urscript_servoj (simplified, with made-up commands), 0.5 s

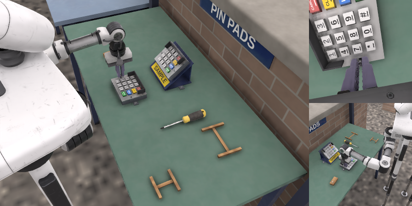R joints -94 90 83 110 -92 -96 90, 603 298 48, 1 -1 -100, -97 26 -1, 8. Torso joints 627. Base. Camera 107 -564 913, 43 53 -73, 78 -62 1
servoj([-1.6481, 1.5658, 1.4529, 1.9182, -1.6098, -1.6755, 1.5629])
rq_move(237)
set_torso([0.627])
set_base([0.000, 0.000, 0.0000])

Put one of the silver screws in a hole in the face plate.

servoj([-1.6525, 1.5522, 1.4664, 1.9218, -1.5932, -1.6664, 1.5632])
rq_move(255)
set_base([0.000, 0.000, -0.0002])
